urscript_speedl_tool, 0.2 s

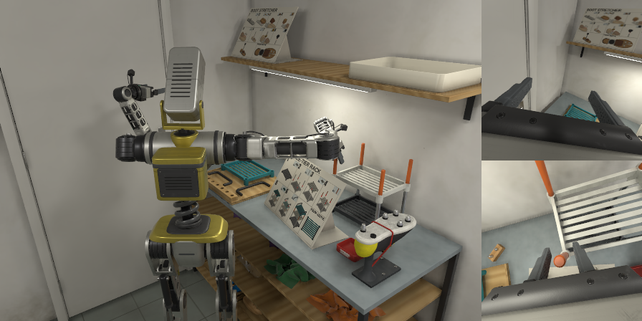R 422 644 1530, 43 87 26, 52 0 -85, 42. L -420 339 1735, 47 7 88, 88 7 -47, 110. Base. Camera 914, -1 38 92, 100 3 0

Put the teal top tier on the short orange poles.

speedl(in_tool([0.008, 0.000, -0.006, 0.00, 0.00, 0.00]), a=5) # right
rq_move(157) # right
speedl(in_tool([0.000, 0.000, 0.000, 0.00, 0.00, 0.00]), a=5) # left
rq_move(0) # left
set_base([0.000, 0.000, 0.00])
